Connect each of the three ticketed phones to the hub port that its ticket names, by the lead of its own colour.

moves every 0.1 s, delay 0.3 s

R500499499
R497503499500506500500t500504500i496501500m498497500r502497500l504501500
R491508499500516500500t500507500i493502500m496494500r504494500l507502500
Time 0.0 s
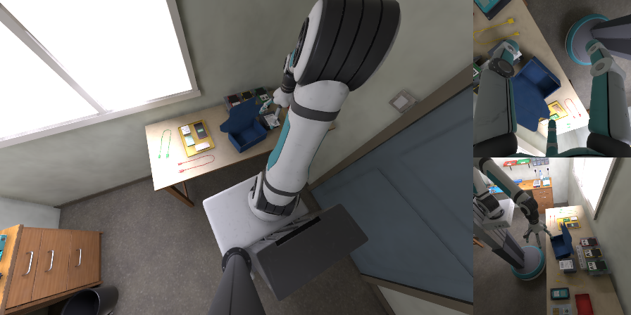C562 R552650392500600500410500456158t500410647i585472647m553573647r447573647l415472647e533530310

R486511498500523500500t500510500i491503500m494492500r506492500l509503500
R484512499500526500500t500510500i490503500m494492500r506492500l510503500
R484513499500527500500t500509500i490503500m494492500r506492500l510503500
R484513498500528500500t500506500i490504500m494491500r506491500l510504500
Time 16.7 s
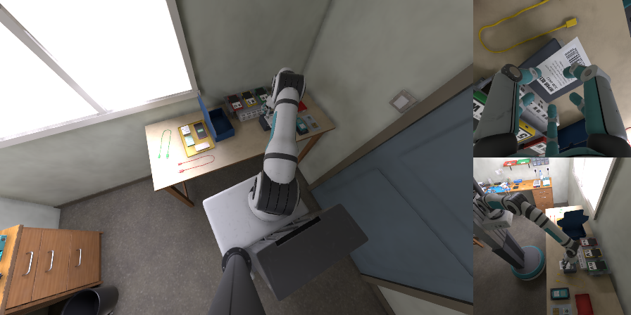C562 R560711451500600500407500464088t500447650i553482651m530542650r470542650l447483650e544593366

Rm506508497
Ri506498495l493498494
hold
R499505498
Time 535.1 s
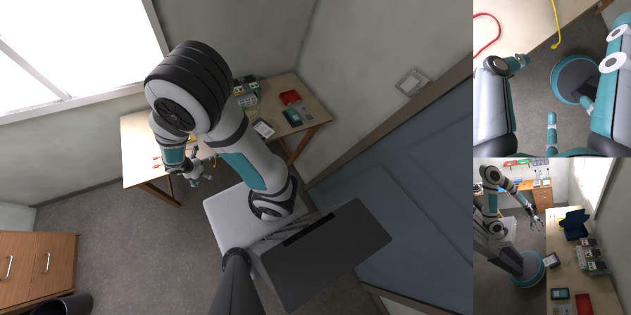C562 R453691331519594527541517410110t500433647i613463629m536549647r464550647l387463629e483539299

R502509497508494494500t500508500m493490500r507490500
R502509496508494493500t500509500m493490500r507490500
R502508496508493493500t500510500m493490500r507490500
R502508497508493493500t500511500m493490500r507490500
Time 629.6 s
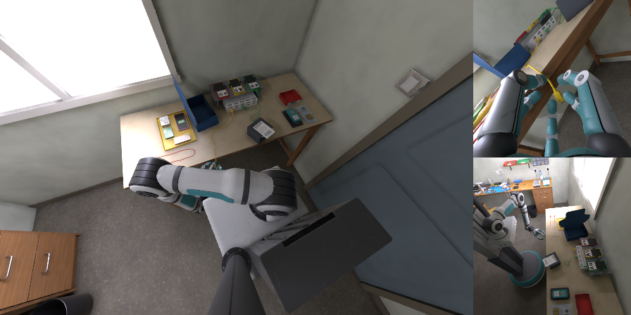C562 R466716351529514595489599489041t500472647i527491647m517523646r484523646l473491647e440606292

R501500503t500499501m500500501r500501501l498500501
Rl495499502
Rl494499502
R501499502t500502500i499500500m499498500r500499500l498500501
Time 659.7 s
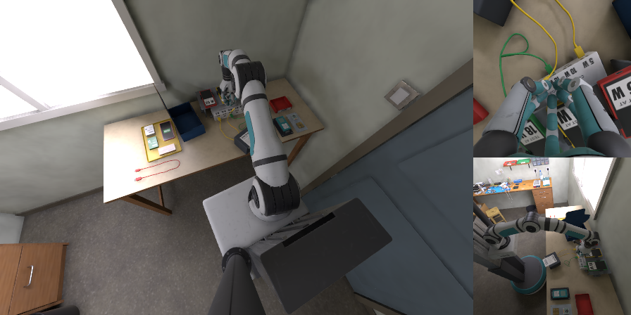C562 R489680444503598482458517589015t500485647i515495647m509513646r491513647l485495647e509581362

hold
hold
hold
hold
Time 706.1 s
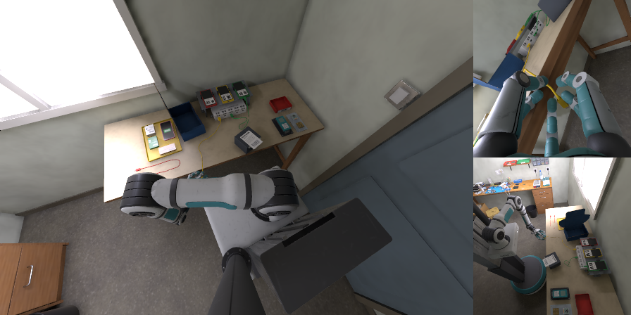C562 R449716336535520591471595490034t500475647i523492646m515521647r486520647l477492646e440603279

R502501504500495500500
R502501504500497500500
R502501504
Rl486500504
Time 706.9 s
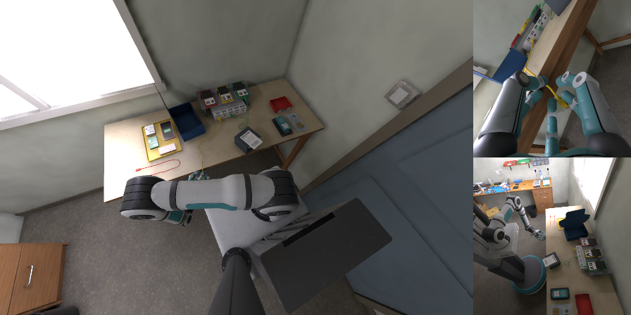C562 R449717336526519595471595489034t500475647i523492646m515521647r486520647l476491647e440603278

R501500504
hold
R501500505l487502504
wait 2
R501501505
Rl488502504
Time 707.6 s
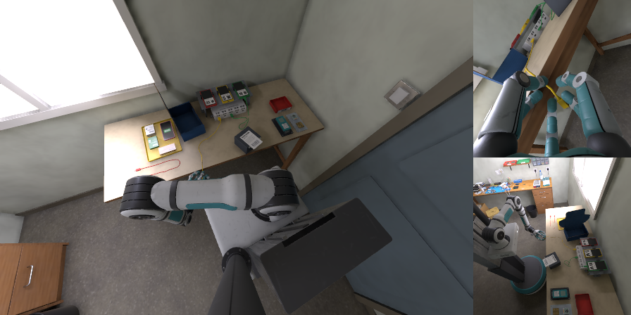C562 R449716336526519595471595489034t500475647i523492646m515521647r486520647l476492647e440603278

hold
Rt500502500i499501500m499499500r501498500l495501503
Rt500505500i496502500m497496500r503495500l503501501
R501501504t500505500l504501500
Rt500505500i495501500m497496500r504495499l504501500
Rt500505500i495501500m497496500l504501500
R501500501500500500500i495501500m497496500
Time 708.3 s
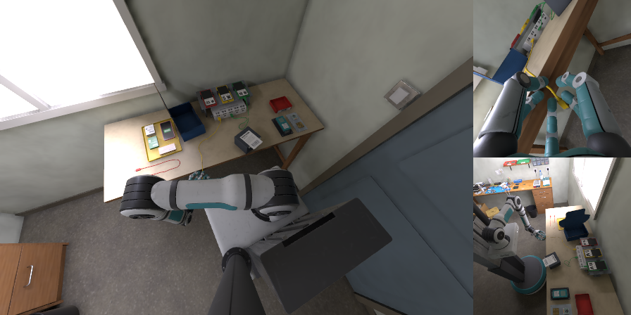C562 R449717336526519595471595489031t500477647i523493646m514520647r486518647l478494646e440603278

Rt500504499i495502498m497496498r503496498l503501499
Rt500506497i492503496m495493496r506492496l507502497
Rt500504497i495502497m497495497r504494497l505502497
hold
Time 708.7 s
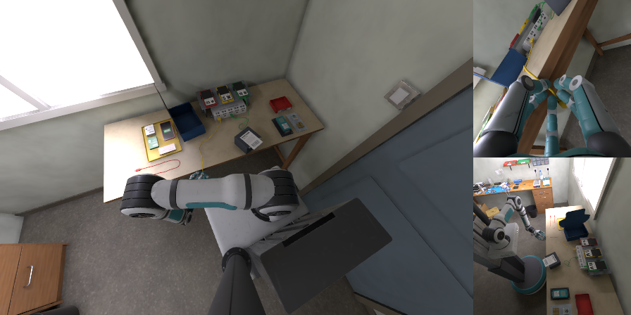C562 R450717337526519594471595489018t500483647i516495647m510514647r490514646l484495646e440603278

Rl502501499
Rt500501500r501498499
hold
Ri498500499m498498499r502498499l502501499
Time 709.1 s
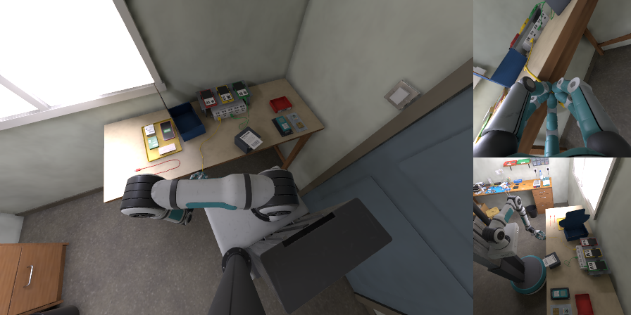C562 R450717337527519594471595488008t500487644i512496644m508510644r494509644l488496644e440603278

hold
Rt500502499i498501499
hold
hold
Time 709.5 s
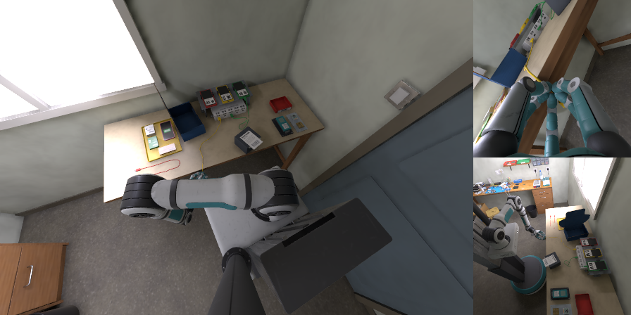C562 R450717337527519594471595488008t500487645i511496644m508510644r494509644l488496644e440603278

R501499499t500497500i503499500m501502500r499502500l498500500
R500499497t500490502i510497502m506508502r493509502l491497502
R500498496t500485502i514495502m508512502r490513502l486496502
R500498496i513496503m508511502r491512502l487496502
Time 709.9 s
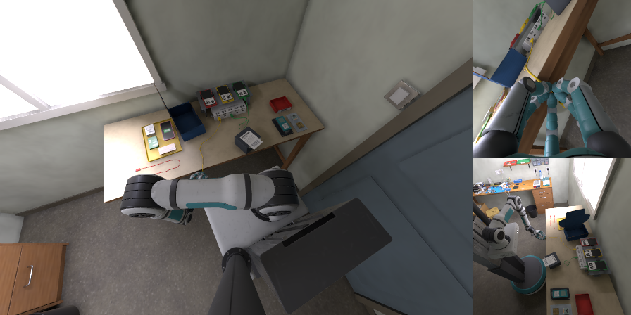C562 R450717337527519594471595488007t500488645i511496644m507510644r494508644l488496644e440603278

R500499496m505507501
R499499495i504499501
R499500494
R499500493
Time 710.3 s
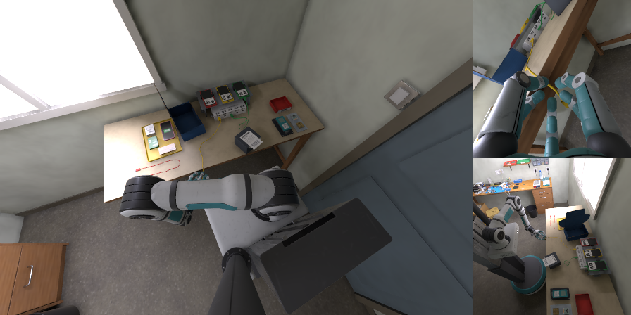C562 R449717335526519594471595488036t500473646i524492646m515521646r485520646l476492646e440603276

R499500492
R498500493
R498500495
R499500496
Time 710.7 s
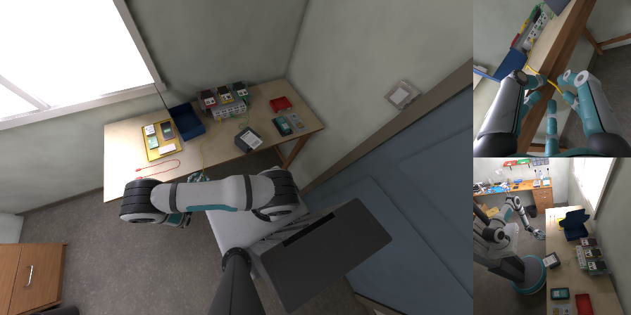C562 R448717333527519594471595489040t500472646i527491647m516522647r484522646l473491646e440603275

hold
hold
hold
R502499501498499502500
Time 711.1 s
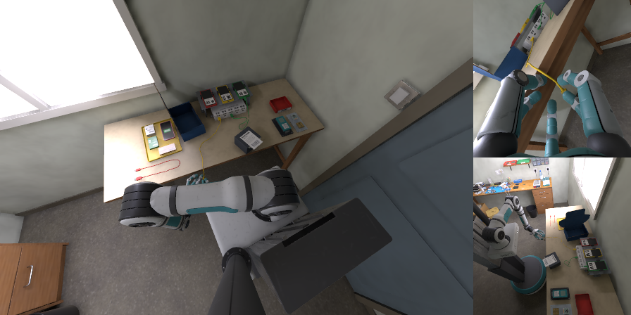C562 R447717330526519594471595489040t500472646i527491647m517523647r484522646l473491646e441604272

R503500501495498504500
R504502501492497507500
R505504502489497510500
R506504503488496511500
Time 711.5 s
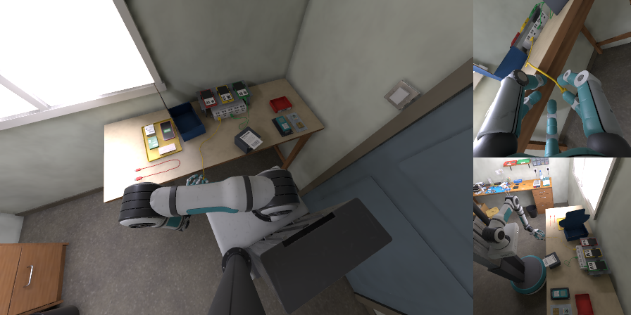C562 R448717330525522594470594486040t500472646i527491647m517523647r484522646l473491646e441601273

R507505504489496511500
R507505505491497509500
R506505506492497507500
R505504505494498505500
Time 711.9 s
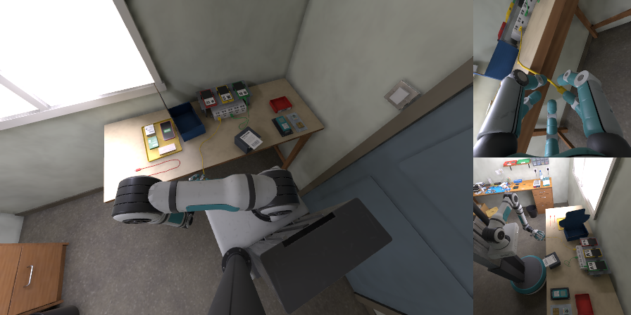C562 R449720331516539591458586470040t500472646i527491647m517523647r483522646l473491646e442593275

R504502503496499504500
hold
hold
hold
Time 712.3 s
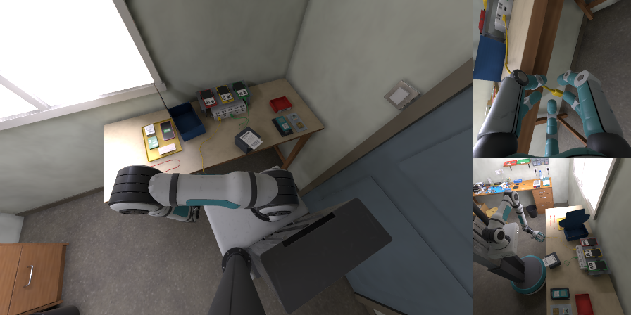C562 R451722333508549587451578460040t500472646i527491647m517523647r483522646l473491646e443589279

R501500501
R502502503501501500500
R502502505502502499500
R501502505
R501502504501501500500
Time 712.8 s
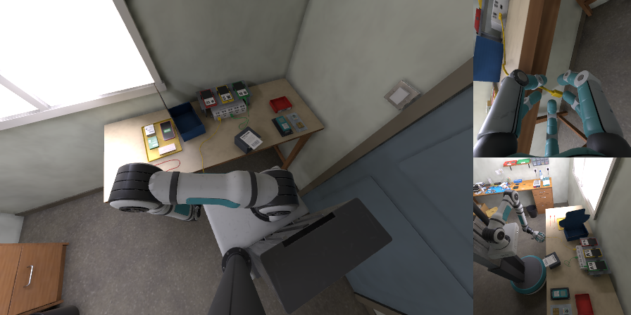C562 R451723334508550586450577460040t500472646i527491647m517523647r483522646l473491646e443590280

R502501503501501500500
R502500502501501500500
R501500501
hold
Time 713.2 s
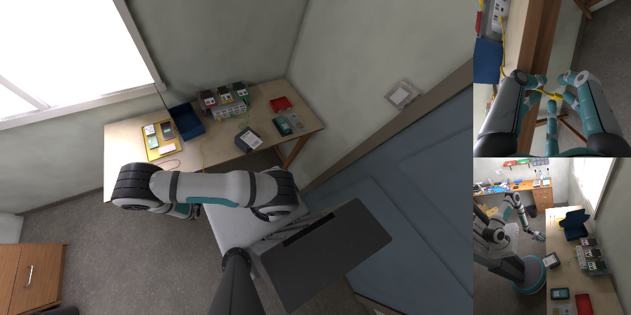C562 R452724336510548587450578463040t500472646i527491647m517523647r483522646l473491646e442592281

hold
hold
R500499500502501495500i499500500m499499500
R499499500504501491500t500504499i494502498m496495498r503496498l505502498
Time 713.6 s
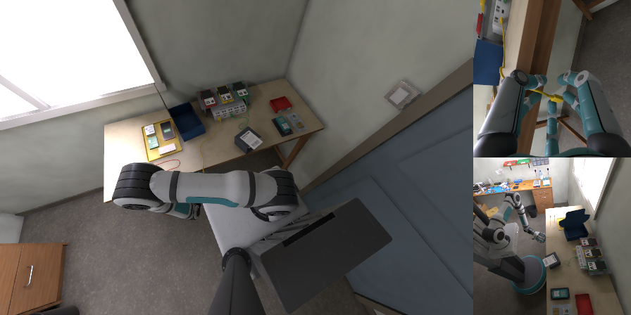C562 R452724336511547587450579463040t500472646i527491647m517523647r483522646l474491646e442592281

R498499500504501489500t500508497i489504495m493491495r507491496l510503496
R498499500504501488500t500511495i485505493m491488493r509488493l514505493
R499499499503501491500t500509496i488504494r508490494
R499499499502501495500t500494503i507497504m503507504r498506503l493498504
